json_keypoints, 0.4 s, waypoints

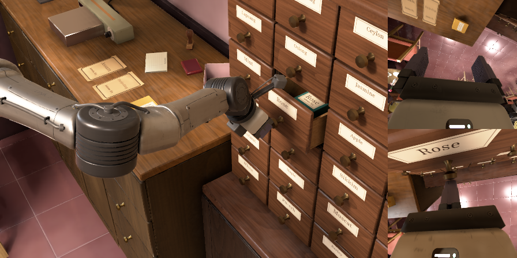R 523 -575 285, 56 -10 -82, -17 -99 0, 0. L 621 24 517, 0 0 -100, 0 -100 0, 94. Base. Camera -182 -1203 1079, 48 60 -64, 75 -66 -6
{"right": {"points": [455.6, -562.9, 383.7, 524.4, -565.0, 284.9, 521.0, -584.7, 284.9]}, "left": {"points": [620.8, 24.3, 636.9, 620.8, -32.6, 516.8, 620.7, 81.4, 516.9]}, "base": [0.0, 0.0, 0.000]}

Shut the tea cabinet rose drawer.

{"right": {"points": [492.3, -568.6, 384.1, 561.4, -570.9, 285.5, 558.0, -590.6, 285.5]}, "left": {"points": [620.8, 24.4, 636.9, 620.7, -32.6, 516.9, 620.7, 81.4, 516.9]}, "base": [0.0, -0.1, 0.000]}
